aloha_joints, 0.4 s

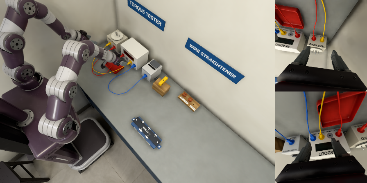R joints -30 52 7 87 89 -18 -65, 598 47 117, 62 1 -78, -1 100 0, 67. L joints 19 23 24 113 -31 -26 15, 529 300 175, 71 1 -71, -1 100 0, 71. Torso joints 773. Base. Camera 181 -545 996, 34 33 -88, 74 -67 3
[0.337, 0.395, 0.423, 1.966, -0.536, -0.462, 0.254, 0.75, -0.529, 0.907, 0.116, 1.516, 1.559, -0.313, -1.132, 0.71, 0.773, 0.000, 0.000, 0.000]

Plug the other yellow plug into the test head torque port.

[0.336, 0.397, 0.423, 1.964, -0.535, -0.460, 0.254, 0.75, -0.638, 0.559, 0.326, 1.750, 1.249, -0.446, -0.725, 0.74, 0.772, 0.000, 0.000, 0.000]
